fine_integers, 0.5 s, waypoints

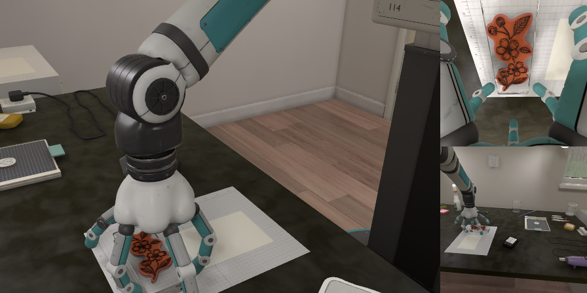R 772 81 21, 1 5 -100, -52 85 4, 158, tips 0 -115 130, 104 -34 134, 26 35 146, -63 86 135, -41 -13 147. Camera 958 495 428, -50 -74 -44, -83 56 0
77202,8062,2069,-8426,29971,729,15810,0,-11507,13002,10354,-3380,13430,2562,3518,14629,-6289,8638,13494,-4081,-1334,14659

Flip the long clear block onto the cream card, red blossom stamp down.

77226,8060,1714,-8427,29960,727,15810,0,-11807,12704,10864,-3580,13042,2454,3351,14675,-6710,9229,13144,-3938,-1292,14711
